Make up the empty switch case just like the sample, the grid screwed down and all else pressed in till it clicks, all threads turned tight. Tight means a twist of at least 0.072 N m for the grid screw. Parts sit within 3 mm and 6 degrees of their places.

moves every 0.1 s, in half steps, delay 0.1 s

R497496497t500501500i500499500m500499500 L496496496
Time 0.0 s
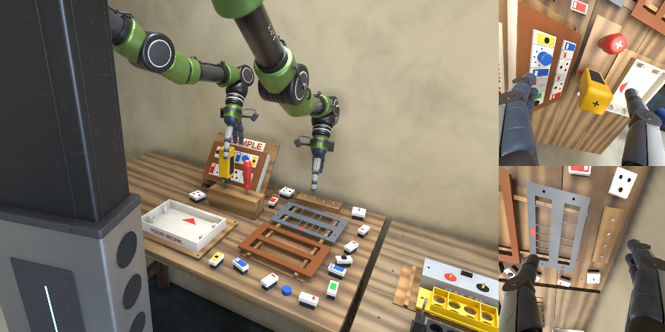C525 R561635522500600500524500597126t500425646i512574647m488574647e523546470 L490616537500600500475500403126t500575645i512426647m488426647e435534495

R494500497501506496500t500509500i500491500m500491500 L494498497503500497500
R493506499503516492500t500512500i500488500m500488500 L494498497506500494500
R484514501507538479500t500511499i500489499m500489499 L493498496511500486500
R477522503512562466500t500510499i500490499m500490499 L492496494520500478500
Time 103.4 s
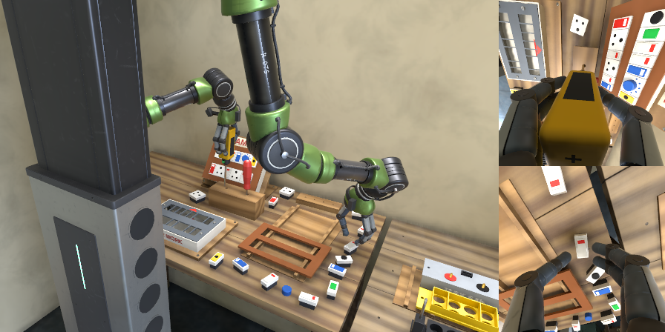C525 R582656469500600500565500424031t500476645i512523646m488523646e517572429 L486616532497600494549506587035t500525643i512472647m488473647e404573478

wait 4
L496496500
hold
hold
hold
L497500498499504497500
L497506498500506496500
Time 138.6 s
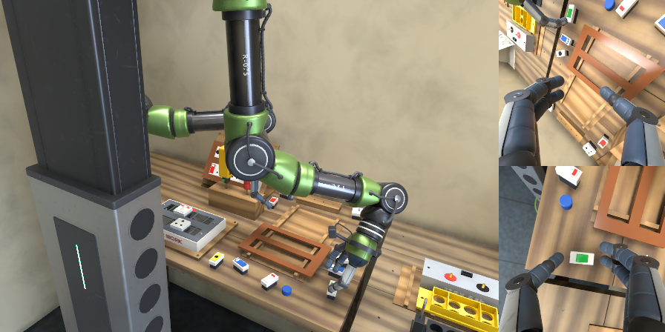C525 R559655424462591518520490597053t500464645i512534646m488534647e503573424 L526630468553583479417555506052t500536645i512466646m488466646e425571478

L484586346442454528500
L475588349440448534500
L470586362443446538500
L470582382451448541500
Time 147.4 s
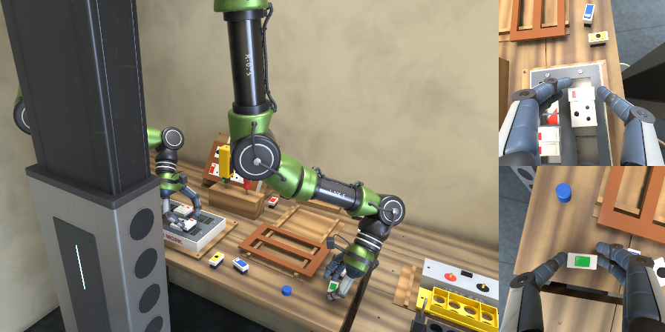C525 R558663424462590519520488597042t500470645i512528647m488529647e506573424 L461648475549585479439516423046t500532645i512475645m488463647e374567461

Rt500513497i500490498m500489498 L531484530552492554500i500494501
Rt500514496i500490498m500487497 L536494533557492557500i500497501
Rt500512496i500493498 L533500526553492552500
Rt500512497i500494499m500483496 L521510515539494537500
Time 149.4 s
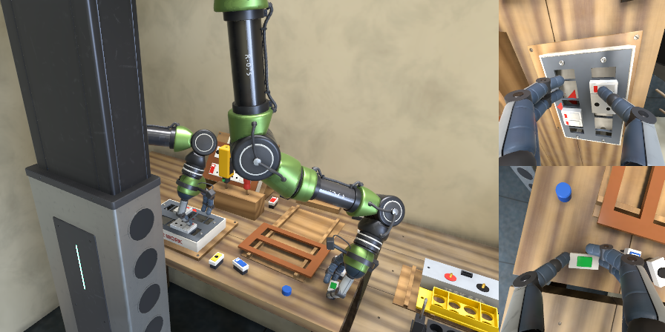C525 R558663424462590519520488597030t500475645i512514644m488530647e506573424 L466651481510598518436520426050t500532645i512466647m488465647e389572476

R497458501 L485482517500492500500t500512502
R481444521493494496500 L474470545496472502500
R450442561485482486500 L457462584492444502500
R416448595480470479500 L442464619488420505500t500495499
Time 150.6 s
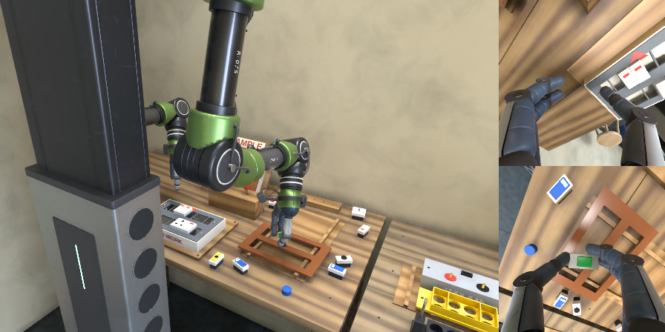C525 R524648457486599505486493599030t500475645i512514644m488530647e485570401 L442643526493600503529505404054t500536646i512466647m488465647e397573468

R356476591528500512500 L410504649498438503500
R353474588524504514500 L408502648499444502500
R351472584520508517500 L405498646500448500500
R349474583515512518500 L401494644502450497500
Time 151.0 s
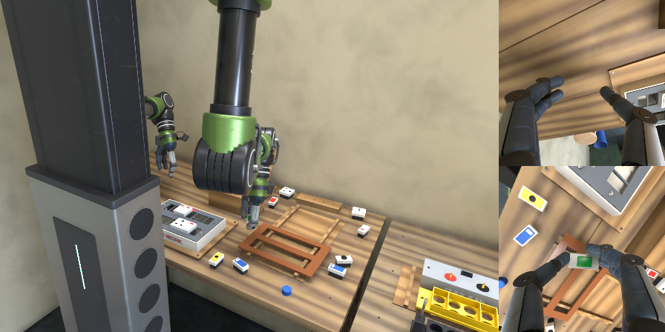C525 R502644472483597519485479597030t500475645i512514644m488530647e494569395 L428644549492600498560503420054t500536646i512466647m488465647e404573481

R347478582511516520500 L399490640503452495500
R347486582505522524500 L397486639504454493500
R347494582499528525500 L396484636505456491500
R348504580491534527500 L403484626507460492500
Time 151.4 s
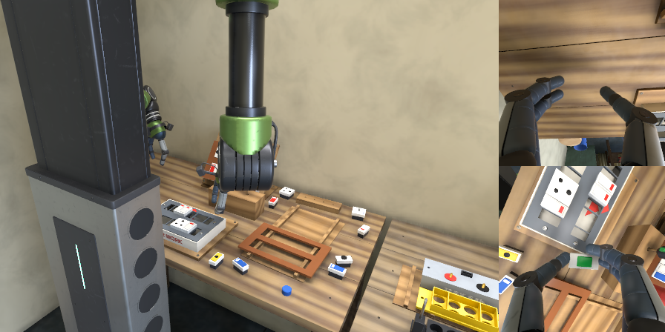C525 R479641485477593527495471596030t500475645i512514644m488530647e502571402 L413643571496600496579501439054t500536646i512466647m488465647e403571499

R348512580485540526500 L415486608508466495500
R357518573480542526500 L436488581506474497500
R376526564480540523500 L458490552
R408528546483530518500 L478494526503492499500
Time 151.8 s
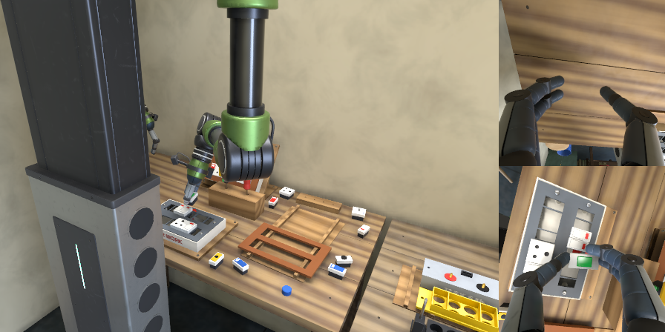C525 R456642498470592526517478596030t500475645i512514644m488530647e501573419 L399641590500600499590500456054t500536646i512466647m488465647e397565515

R444526528488520512500
R472520512495510509500
hold
hold
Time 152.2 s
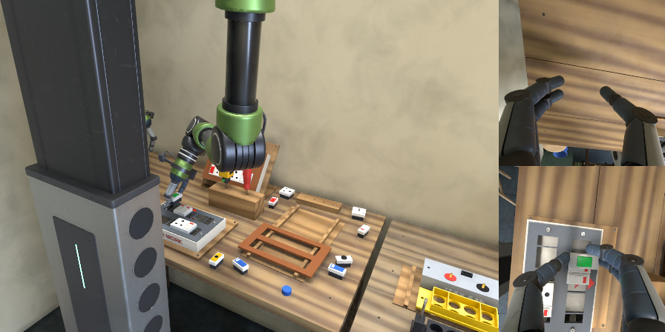C525 R444646504467591523531487594030t500475645i512514644m488530647e497573428 L396641594500600500591499459054t500536646i512466647m488465647e395564518

hold
L501498498
hold
hold
hold
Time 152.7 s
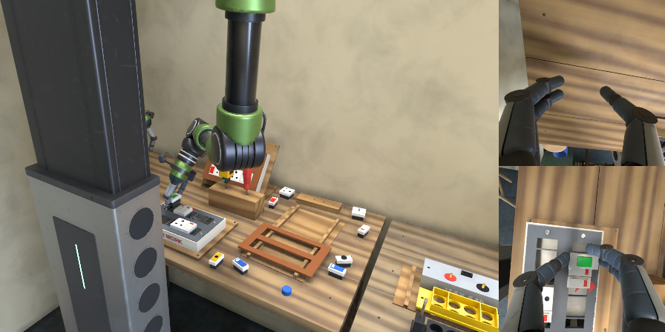C525 R443647504466591524532488594030t500475645i512514644m488530647e497573429 L396641594500600500591500459054t500536646i512466647m488465647e395564518

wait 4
R502500497 L502496497
L503496495
hold
hold
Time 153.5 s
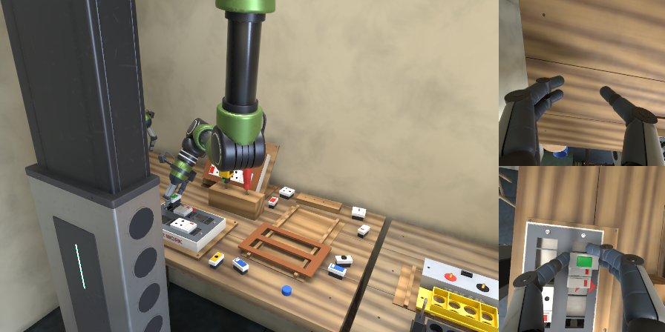C525 R443647504466591524532488594030t500475645i512514644m488530647e497573429 L397640593500600500591500459054t500536646i512466647m488465647e395564518

hold
hold
R502504497
R502512497
R500520496
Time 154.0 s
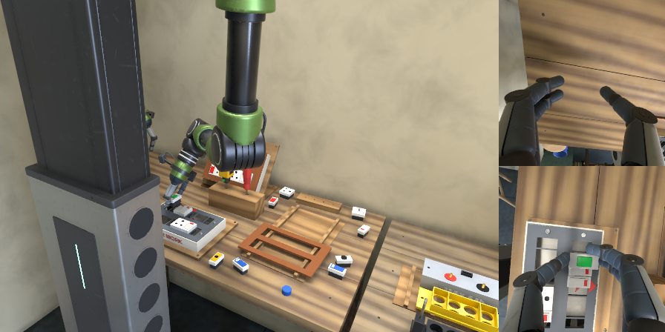C525 R443647504466591524532488594030t500475645i512514644m488530647e497573429 L397640593500600500591500459054t500536646i512466647m488465647e396564518

R500526496
R500526496
R499522497
R499518497
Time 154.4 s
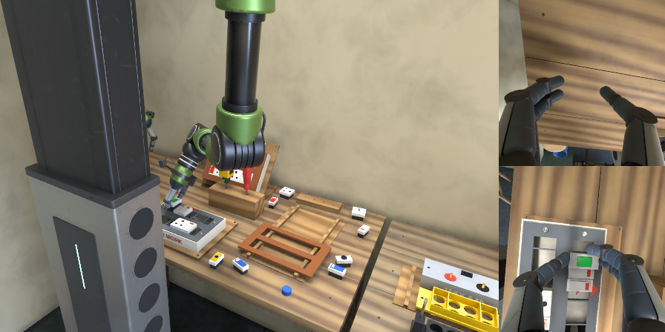C525 R443651504466591524532488594030t500475645i512514644m488530647e497573429 L397640593500600500591500459054t500536646i512466647m488465647e396564518

R499512497
R501508498
Rt500510498m500481495
hold
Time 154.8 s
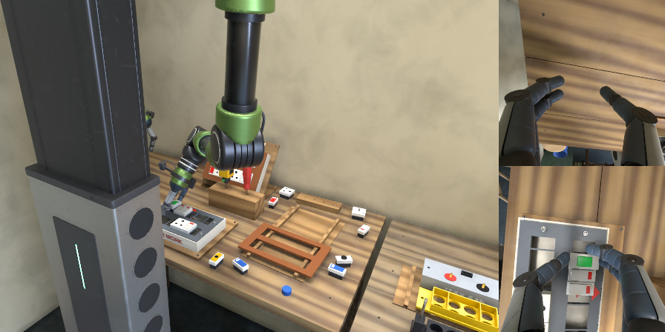C525 R443653504466591524532487594030t500475645i512514644m488530647e497573430 L397640593500600500591500459054t500536646i512466647m488465647e396564518

R502502497
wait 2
R502500497t500505499m500490498
Rt500500499m500499500
R502498497t500499500i500502500m500501500
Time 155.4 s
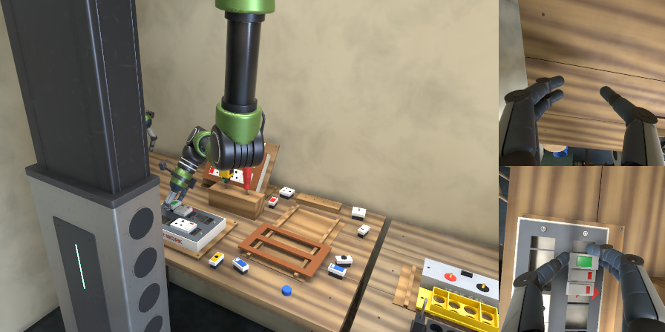C525 R443653504466591524532487594030t500474645i512514644m488530647e497573430 L397640593500600500591500459054t500536646i512466647m488465647e396564518

R502492497t500497500i500503500m500503500
R502474497t500496500i500505500m500503500
R501456498499500497500t500492500i500513501m500507499
R502452504497502485500i500516502m500505500
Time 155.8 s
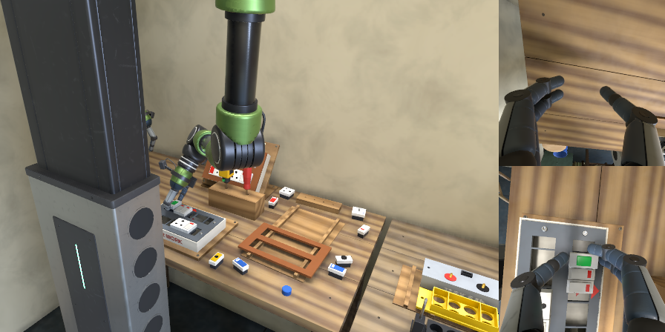C525 R443651504466591524532487594038t500471645i512518644m488534647e497573430 L397640593500600500591500459054t500536646i512466647m488465647e396564518

R505460512495502469500i500513502m500501500
R510474527494504455500i500508501m500498500
R514486539493506445500
R512494542492506442500m500498500
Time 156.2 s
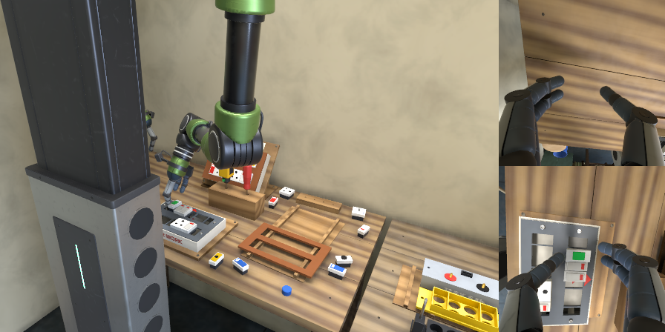C525 R445646506481596522531485594052t500465645i512532646m488536647e496573432 L397640593500600500591500459054t500536646i512466647m488465647e396564518

R509502536493506445500i500502501
R506510522496504460500
R504518509i500501500
R505522499
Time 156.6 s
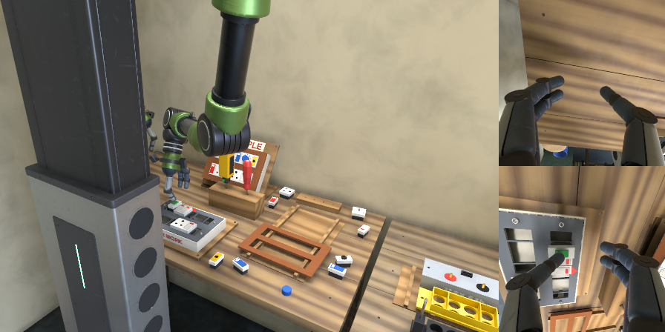C525 R447647512508598518529480594053t500465645i512535647m488535647e489571443 L397640593500600500591500459054t500536646i512466647m488465647e396564518

R506524494
R507528492
R505528491t500498501
R506524494
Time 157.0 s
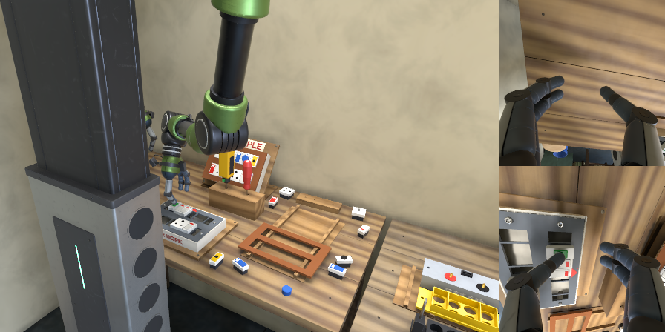C525 R447649512510598518529480594051t500466645i512535646m488534647e487570445 L397640593500600500591500459054t500536646i512466647m488465647e396564518

hold
Rt500496502
Rt500495502
hold
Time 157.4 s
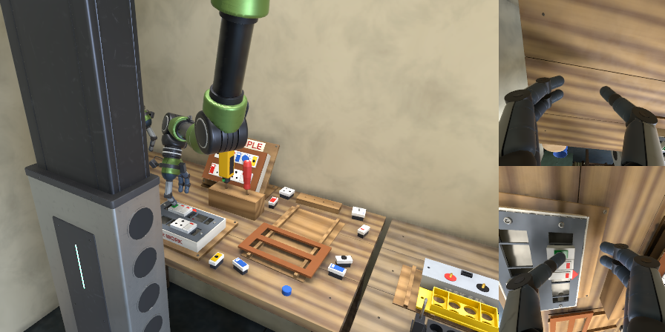C525 R447651511509598517529481594051t500467645i512535646m488534647e487570445 L397640593500600500591500459054t500536646i512466647m488465647e396564518

Rt500494502
hold
Rt500493502
R505512496 L508496495500498500500
R506508494 L520492489498498499500
R512498491504496498500t500493501 L546484476498496496500
R526482487506492501500t500492501 L580470463494496494500
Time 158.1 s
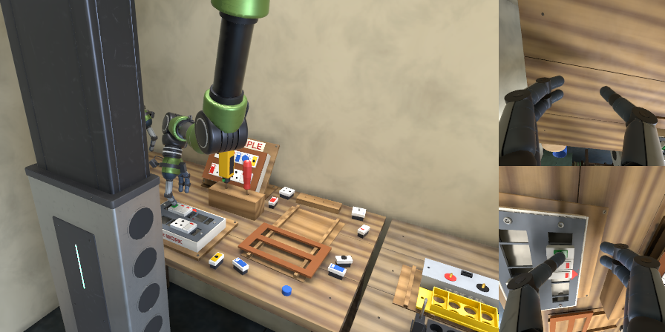C525 R447650512509598517529481594051t500466646i512535646m488534647e487570445 L397640593500600499591499459054t500536646i512466647m488465647e396564517

R557468473509478505500 L611456449491496495500
R598458456513462513500t500497500 L633444439489500498500
R633460437514446515500t500503499 L644436434489502503500
R652466420514438515500t500505499 L648432434490506506500
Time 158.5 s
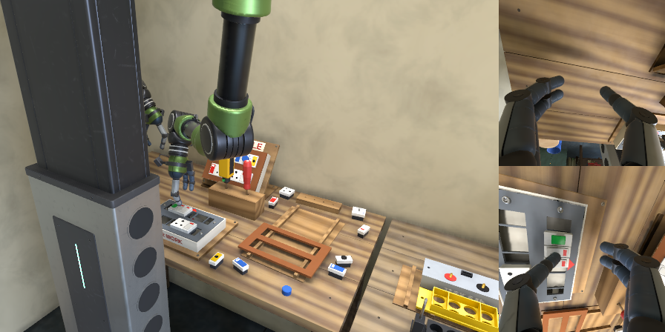C525 R454647509505598521521478595059t500459646i512535646m488534647e492572438 L412635587502600496592496461053t500536646i512466647m488465647e401568510

R656478413510436511500 L649432437492508509500
R658490410504436505500 L649432437495510513500
R655506410497438498500 L647432436500510516500
R655518410490442494500t500501500 L646432433502510517500
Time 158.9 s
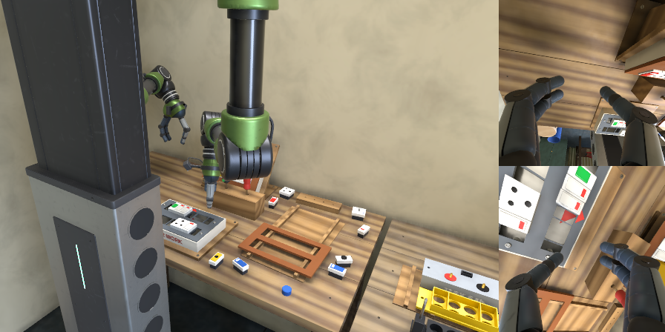C525 R477643497490596526490473596054t500464646i512535646m488534647e501573416 L435624577497600491591499458053t500536646i512466647m488465647e407570504

R653526409484448491500 L645434428506508517500
R652528408483456490500 L643436422509508517500
R653526407483462490500 L640440416511506513500
R651522406483466490500 L638444407512506512500
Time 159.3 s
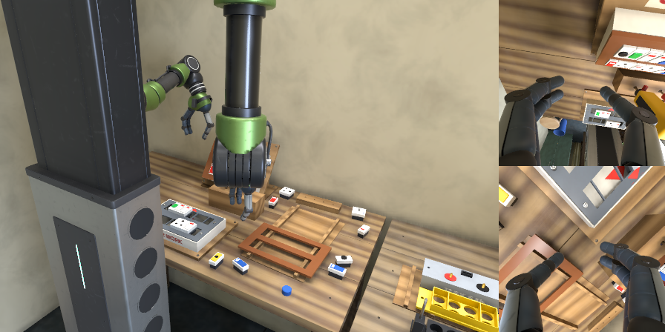C525 R501646484486597517462479590053t500464646i512535646m488534647e498572405 L458614566486599494588510453053t500536646i512466647m488465647e414570500

R652518404482466492500 L632452399512506507500
R651514401482462494500 L626458389512504503500
R649512400479454499500 L616468378510504499500
R648512399475444506500 L606478367509502493500
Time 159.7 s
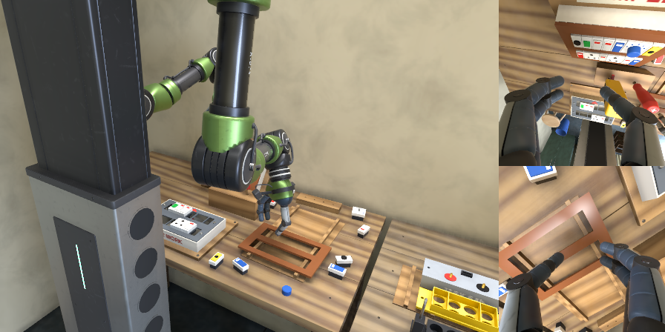C525 R525649469486599506445487583053t500464646i512535646m488534647e491571403 L479606552480598501586518452053t500536646i512466647m488465647e420570497

R648512399470434515500 L593492358505502491500
R650512398466426522500 L579508349503502488500
R640514404467426525500 L564524345499504486500
R623516413468434523500 L550540341497504485500
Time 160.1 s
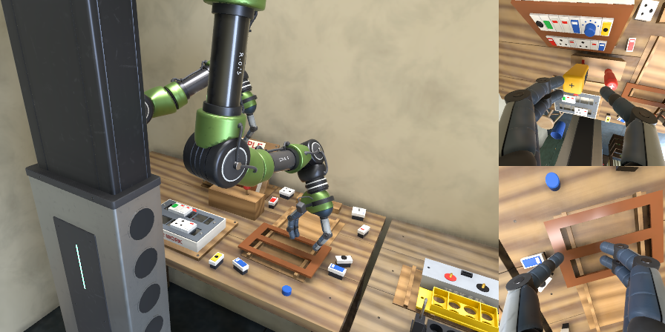C525 R548651454480597488422492562053t500464646i512535646m488534647e488572412 L495604531483598506586517451053t500536646i512466647m488465647e421571490

R591520433475448518500 L537556343497506482500
R557520455482466510500 L526570346498508483500
R528516477 L518582351502510485500
L513590352505514487500
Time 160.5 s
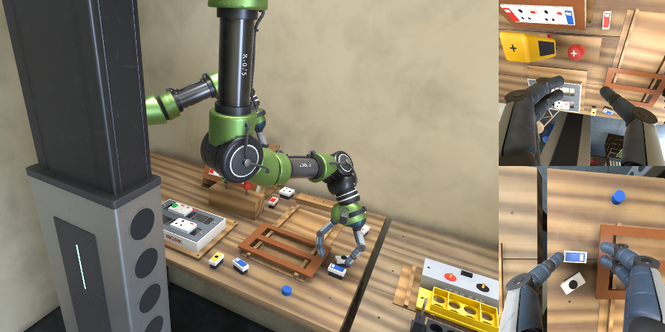C525 R564654442475591467408489537053t500464646i512535646m488534647e494573420 L503611506491599506585510449053t500536646i512466647m488465647e414573482

L509596354511518486500
L505600357516524484500
L500602358522528483500
L494604357525534482500
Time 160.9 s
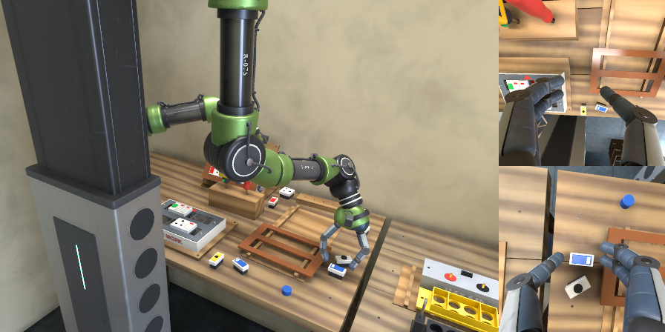C525 R566655441476590465407489535053t500464646i512535646m488534647e496573421 L506625483499599512581508442053t500536646i512466647m488465647e406573478

L487602357527540479500
L480602356528546477500
L476596367526546476500
L475588385521544475500
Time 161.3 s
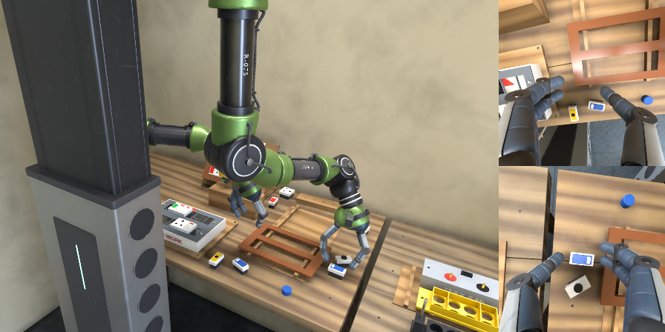C525 R566655441476590465407489534053t500464646i512535646m488534647e496573421 L505641461512596525569510428053t500536646i512466647m488465647e403573478

L478570415514534480500
L484550449508522486500
L490530473504512493500
L494516490
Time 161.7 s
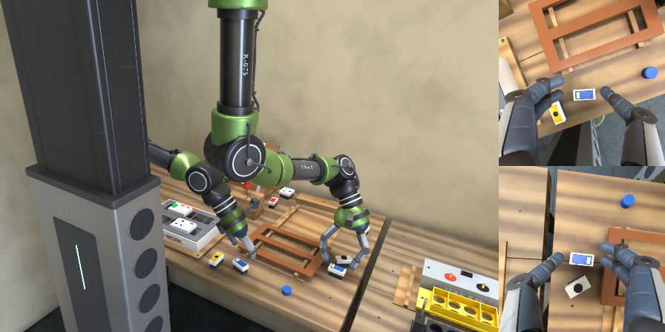C525 R566655441476591465407489535053t500464646i512535646m488534647e496573421 L502653446528591530555511417053t500536646i512466647m488465647e403573478

hold
hold
hold
hold
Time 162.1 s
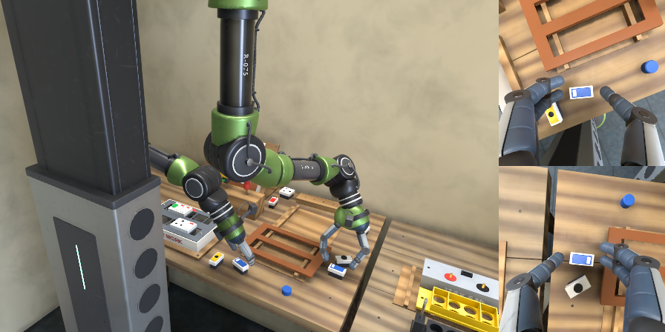C525 R566655441476591465407489535053t500464646i512535646m488534647e496573421 L502655445530591530553511416053t500536646i512466647m488465647e403573478

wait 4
R497498501 L496500502
hold
hold
R497500501
hold
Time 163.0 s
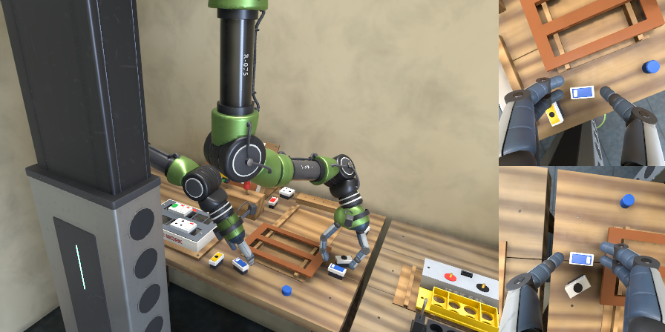C525 R566655441476591465407489535053t500464646i512535646m488534647e496573421 L502655445530591530553511416053t500536646i512466647m488465647e403573478

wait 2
L498510499
L498520499
L498534499
L498542499t500495500i500504500m500504500
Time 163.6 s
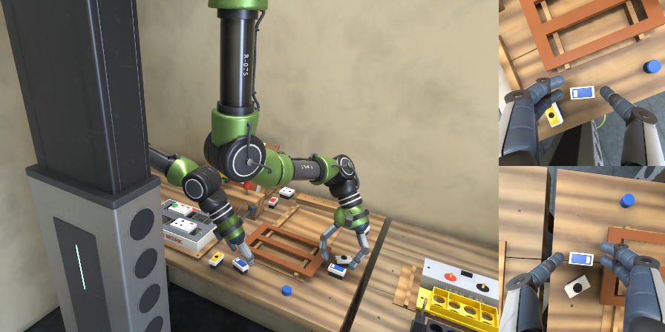C525 R566655441476591465407489535053t500464646i512535646m488534647e496573421 L502656445530591530553511416053t500536646i512466647m488465647e403573478

L497540501t500488500i500511500m500512500
L497530501t500496499i500503500m500503500
Lt500497500i500502500m500502500
Lt500497500i500501500m500502500
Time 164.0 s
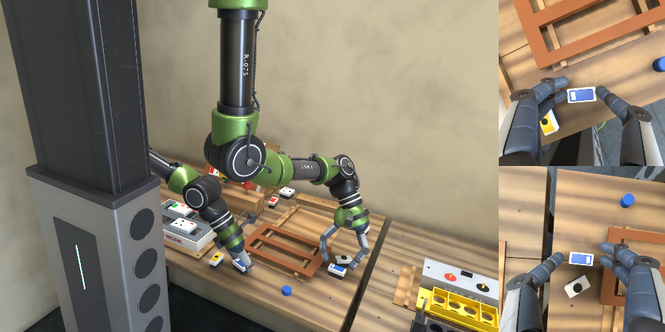C525 R566655441476591465407489535053t500464646i512535646m488534647e496573421 L502662445530591530553511416040t500529646i512473647m488471647e405573476

Lt500491498i500506499m500507499
Lt500487496i500510498m500511498
Lt500485495i500510497m500513496
Lt500488496m500514496
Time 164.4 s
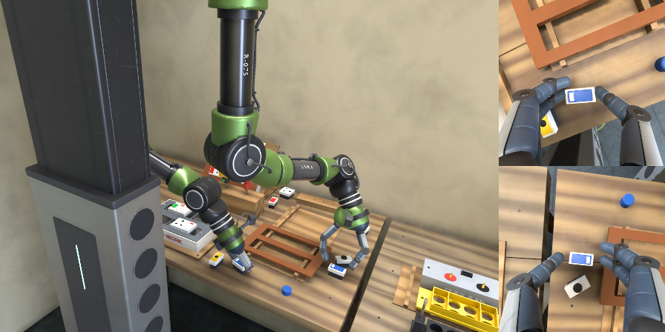C525 R566655441476591465407489535053t500464646i512535646m488534647e496573421 L502663445530591530553511416035t500526645i512477646m488470647e406573476

Lt500489497i500504499m500517496
Lm500518496
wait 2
L498496499
L498488499
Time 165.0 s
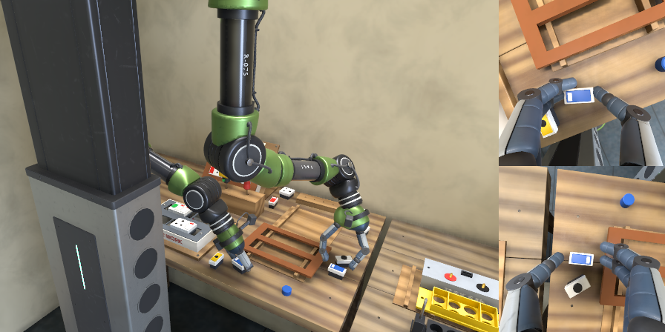C525 R566655441476591465407489535053t500464646i512535646m488534647e496573421 L502663445530591530553511416030t500524644i512484644m488469647e406573476

L497466501499500502500
L492444505499502506500
L471430525492514525500
L448426546485532545500
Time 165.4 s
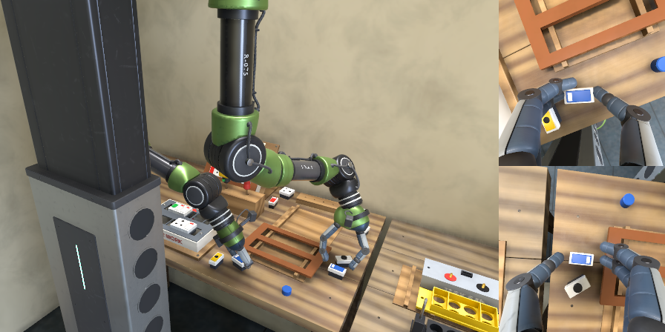C525 R566656441476591465407489535053t500464646i512535646m488534647e496573421 L502660445529591530553511416030t500524644i512484644m488469647e404573477

L426430563485564549500
L414434568488594540500
L407442571491616520500
L404446569492626502500
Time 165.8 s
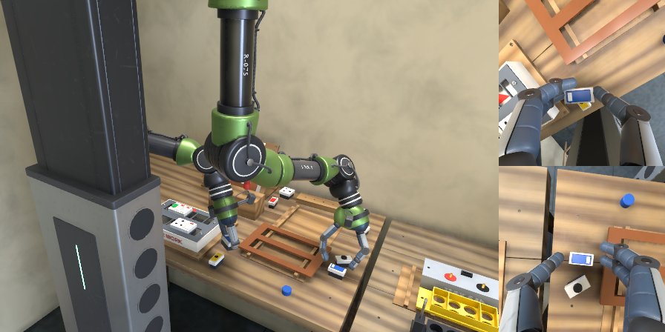C525 R566656441476591465407489535053t500464646i512535646m488534647e496573421 L492649454514597519526515405030t500524644i512484644m488469647e398573479

L402460572489620487500
L402476572485610475500
L408502566484590468500
L417526553484570465500
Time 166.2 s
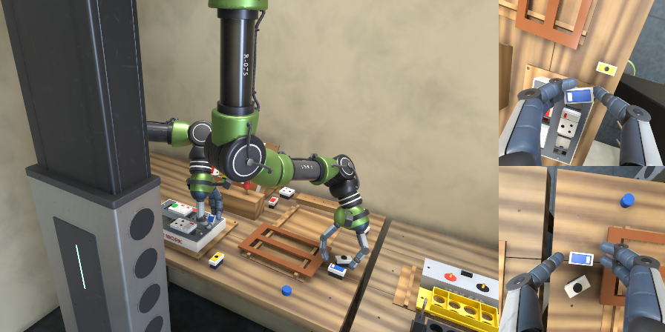C525 R566655441476591465407489535053t500464646i512535646m488534647e496573421 L478642465524597501464510407030t500524644i512484644m488469647e386572477

R498498499 L439536533488546472500
L460534516
L481522505
L492512502
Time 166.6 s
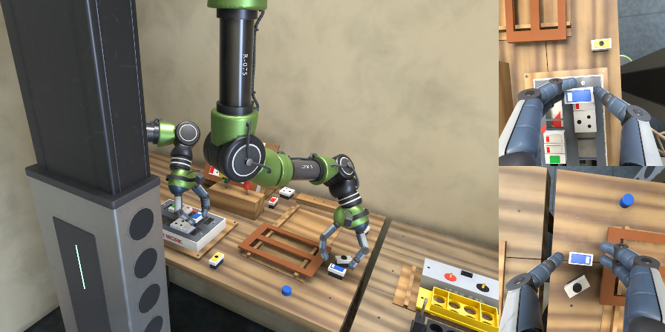C525 R566655441477591465407489535053t500464646i512535646m488534647e496573421 L467646471537591484438512422030t500524644i512484644m488469647e378570470

hold
hold
hold
hold
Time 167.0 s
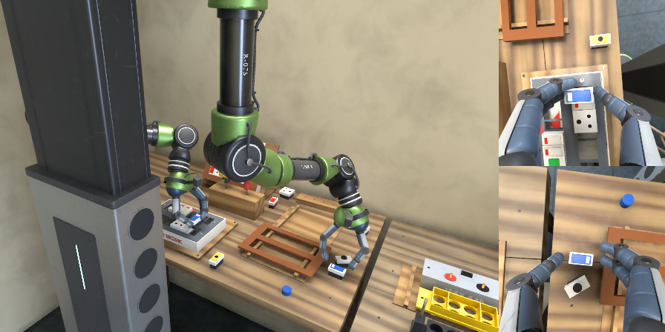C525 R566655441476591465407489535053t500464646i512535646m488534647e496573421 L467647472538591484437512423030t500524644i512484644m488469647e378570470

hold
hold
Lt500491498m500519495
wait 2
L499506497
L498512496
